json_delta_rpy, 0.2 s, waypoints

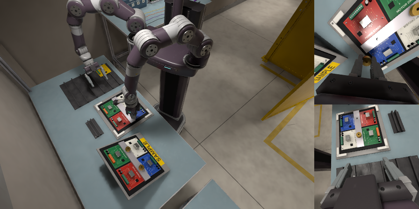R 313 -356 965, 21 59 -78, 94 -34 0, 94. L 393 -15 933, 0 2 -100, -94 -34 0, 25. Base. Camera 787 372 1835, -49 -28 -83, -52 86 1

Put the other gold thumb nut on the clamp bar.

{"right": {"position": {"x": -0.1, "y": 0.0, "z": 0.1}}, "left": {"position": {"x": -7.7, "y": -42.9, "z": -13.0}, "rotation": {"roll": -0.6, "pitch": 0.2, "yaw": 10.9}, "grip": 0.16}, "base": {"forward": 0.1, "left": -0.1, "turn_left": 0.0}}
